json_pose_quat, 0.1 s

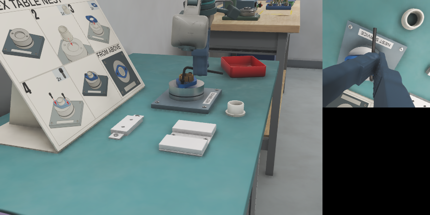R 516 183 88, 7 -12 -99, -48 86 -14, 0. Camera 19 829 297, 65 -67 -35, -72 -69 -2
{"arm": {"position": [0.516, 0.183, 0.088], "rotation": [0.020, -0.251, 0.965, -0.069], "gripper": 0.000}}

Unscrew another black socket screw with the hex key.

{"arm": {"position": [0.549, 0.167, 0.087], "rotation": [0.014, -0.210, 0.975, -0.070]}}
